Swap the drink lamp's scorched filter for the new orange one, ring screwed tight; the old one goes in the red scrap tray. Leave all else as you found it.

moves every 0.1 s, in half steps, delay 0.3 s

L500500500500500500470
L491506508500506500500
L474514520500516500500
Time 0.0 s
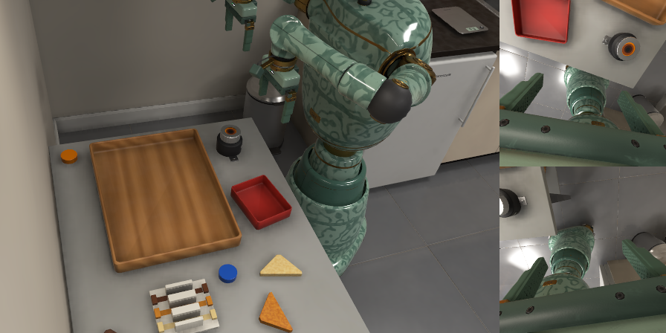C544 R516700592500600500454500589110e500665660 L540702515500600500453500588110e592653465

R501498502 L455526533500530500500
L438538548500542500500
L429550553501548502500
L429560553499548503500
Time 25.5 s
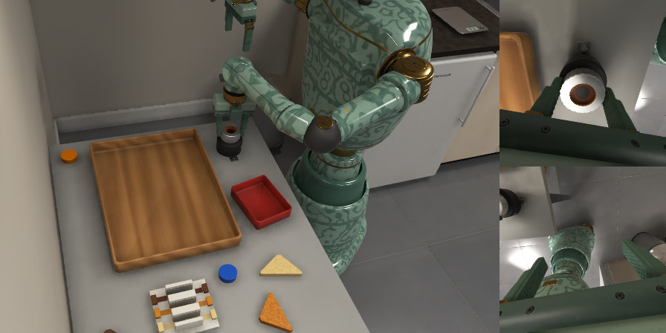C544 R516700592501600500454500589110e500665660 L515744533500600500599500516058e567693482

L503492501500384500500
L501492502501382502500
L501492502500392500500
L501494502500418500500e502526511
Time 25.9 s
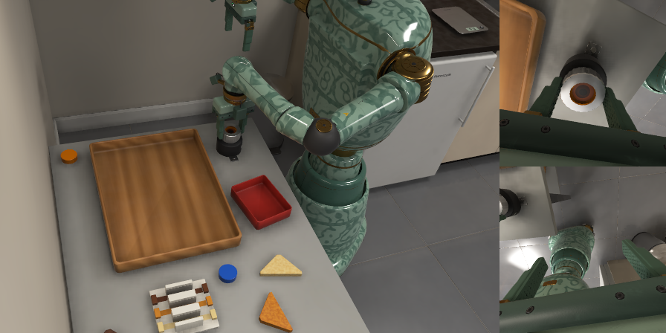C544 R515700592501600500454500589110e500665660 L516744533500600500581500558058e567696483

L503494501500448500500e502530511
L503496501502474499500
hold
L500498500500498500500
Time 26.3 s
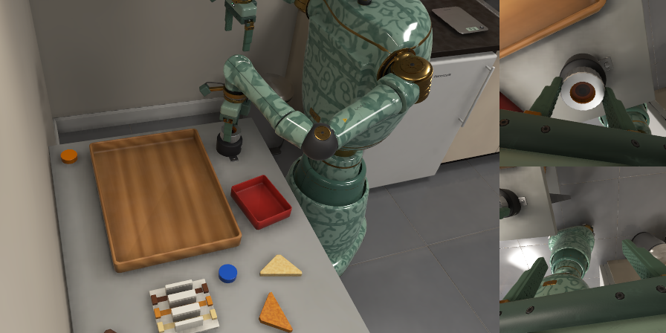C544 R515700592501600500454500589110e500665660 L515743533500600500520500598059e568702485

hold
L500498500500498500515
hold
hold
hold
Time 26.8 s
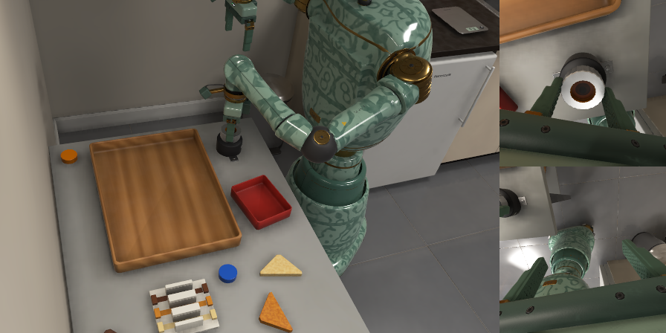C544 R516700592501600500454500589110e500665660 L516743533500600500510500599058e568704486

L501498502500518500500
L501498502498552501500
L502500499498584501500
L502500499500606500500
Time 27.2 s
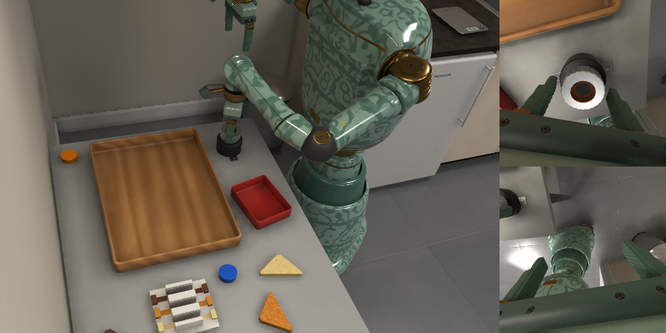C544 R516700592501600500454500589110e500665660 L516742533501600500510500600073e568704486

L500500500500614500500e498456485
L500498500500618500500
L501498502500618500500
L501500502500620500500
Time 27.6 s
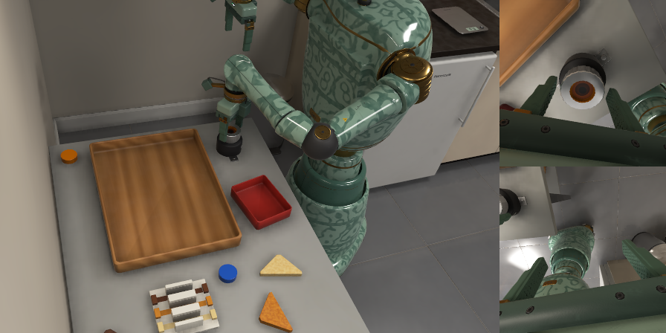C544 R516700592501600500454500589110e500665660 L516743533500600500553500585073e568699484

L502500499500618500500
L502500499500618500500
L500500500501618502500
L501498502501618502500
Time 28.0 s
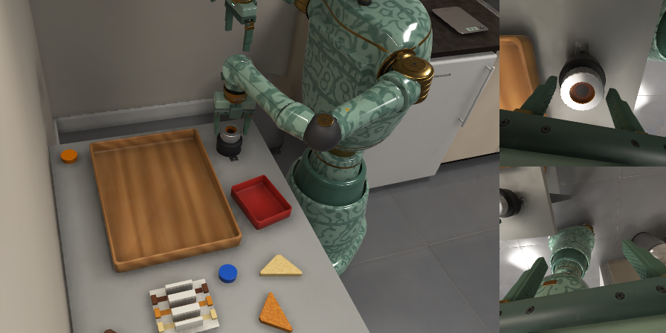C544 R516700592501600500454500589110e500665660 L516743533500600500600500501073e567691482

L500498500498616501500
L500500500498618501500
L501500502500618500500
L503498501500620500500e500482500
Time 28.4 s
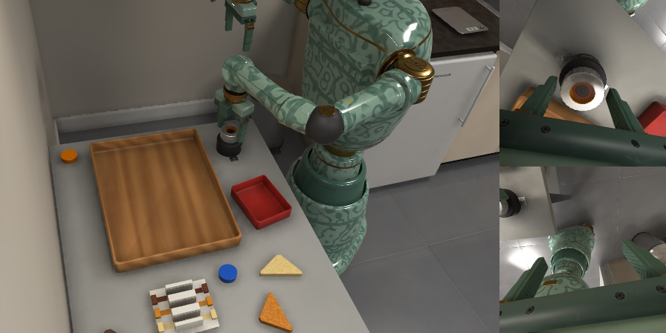C544 R516700592501600500454500589110e500665660 L515743533500600500564500423073e567684481

L502498499500618500500
L500500500500620500500
L500500500500618500500
L500500500500618500500
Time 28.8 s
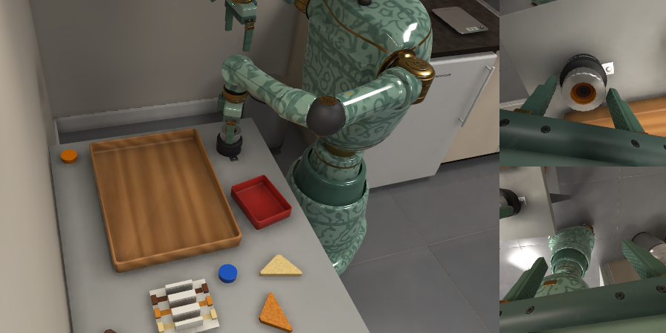C544 R516700592501600500454500589110e500665660 L515743533500600500480500402073e566679482

L503500501500618500500
L501500502501620502500
L500498500501618502500
L502500499500618500500
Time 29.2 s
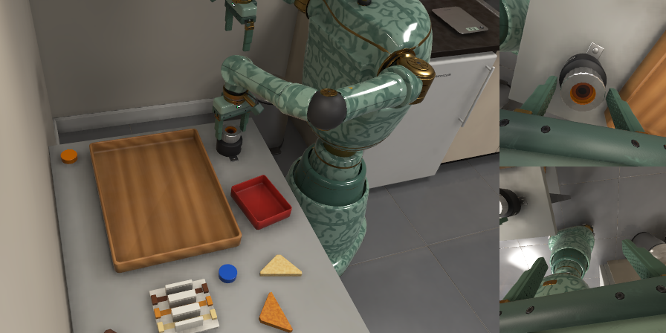C544 R516700592501600500454500589110e500665660 L515743532500600500411500454073e566674483

L502500499500620500500
L500500500498618501500
L500498500498618501500
L501498502500618500500
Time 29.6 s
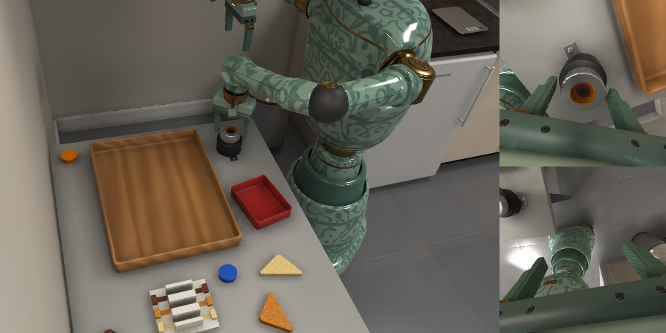C544 R516700592501600500454500589110e500665660 L515743532500600500409500541073e566670483

L501500502500610500500
L502500499500596500500
L502500499500570500500
L501500502500532500500
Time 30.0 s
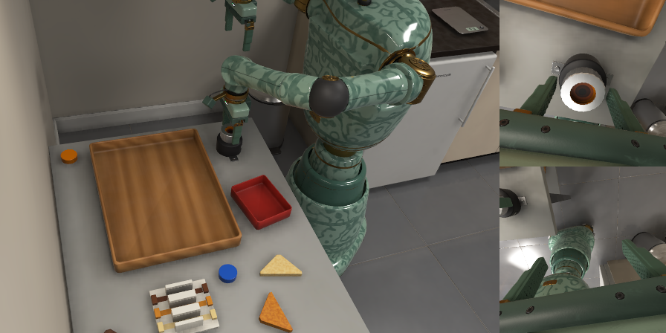C544 R516700592501600500454500589110e500665660 L515743532500600500475500597073e565667485

hold
L500498500
hold
L502498499500500500476
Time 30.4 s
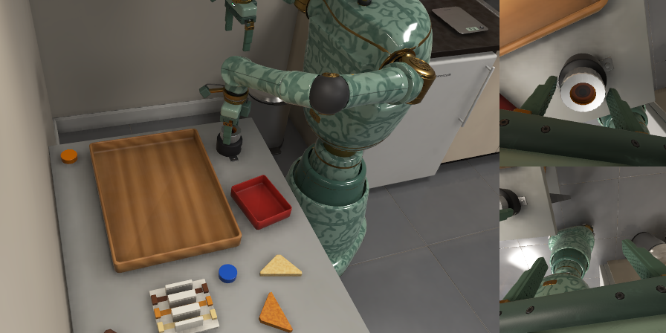C544 R516700592501600500454500589110e500665660 L515744532500600500525500597073e565665485

hold
hold
hold
L500500500500480500500
